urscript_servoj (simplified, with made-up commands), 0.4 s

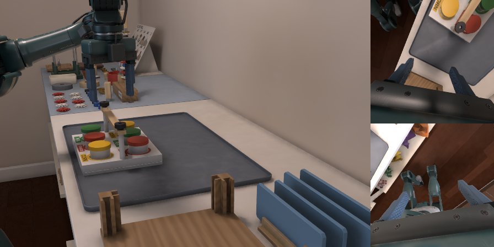R joints 121 50 -74 125 132 -108 85, 269 -175 296, -1 0 -100, 0 -100 0, 110. L joints 108 37 -83 98 107 -105 -154, 438 148 235, -1 0 -100, 63 78 0, 80. Torso joints 255. Base. Camera 860 -733 448, -26 92 -29, 96 27 -2
right: servoj([2.1148, 0.8669, -1.2864, 2.1758, 2.3003, -1.8933, 1.4885])
right: rq_move(0)
left: servoj([1.8811, 0.6466, -1.4547, 1.7156, 1.8729, -1.8316, -2.6939])
left: rq_move(70)
set_torso([0.255])
set_base([0.000, 0.000, 0.0000])

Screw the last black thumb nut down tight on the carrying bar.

halt
